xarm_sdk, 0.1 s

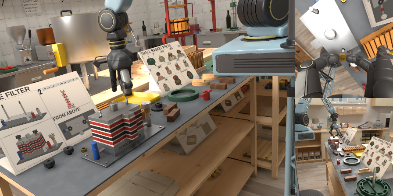R 510 270 190, 0 -1 -100, 74 -67 1, 17, tips 0 -25 157, 30 107 171, 0 16 160, -30 106 172. Base. Camera -110 1036 472, 54 -79 -30, -84 -52 -13
arm.set_servo_cartesian([509.5, 270.3, 190.2, 179.4, 0.4, 47.8])
arm.set_gripper_position(95)
arm.move_thumb(0.0, -24.6, 157.3)
arm.move_index(30.3, 107.1, 170.9)
arm.move_middle(0.0, 15.7, 159.9)
arm.move_ring(-30.3, 105.9, 171.6)
base.move(0.0, 0.0, 0.0)

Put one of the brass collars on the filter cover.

arm.set_servo_cartesian([511.7, 271.2, 181.0, 179.8, 0.7, 47.8])
arm.set_gripper_position(13)
arm.move_thumb(0.0, -19.7, 155.4)
arm.move_index(30.3, 108.0, 170.6)
arm.move_middle(0.0, 7.0, 155.9)
arm.move_ring(-30.3, 108.1, 170.6)
